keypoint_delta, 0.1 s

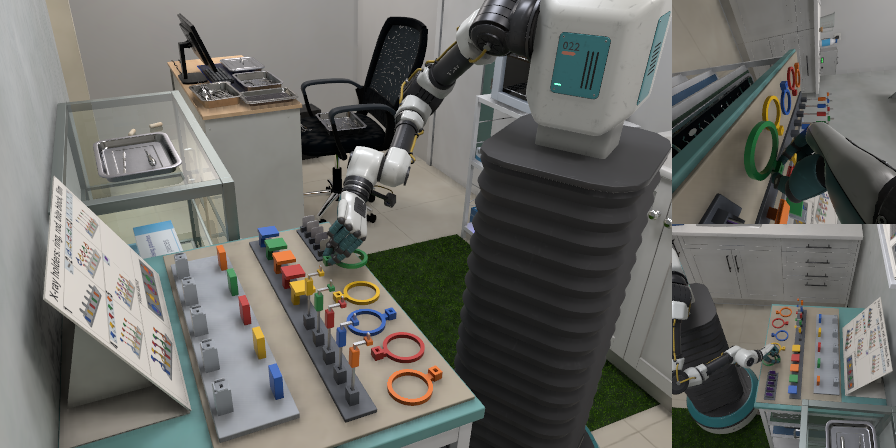R -18 632 1018, -64 73 -25, 35 -2 -94, 5, tips 15 31 124, 16 59 125, 6 44 64, -10 41 57, -22 41 51. Base. Camera 686, 0 48 88, 100 1 0

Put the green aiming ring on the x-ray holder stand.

R504489502501500496497500506t501514496i502487495m500501499r500500500l501500500 B500500500
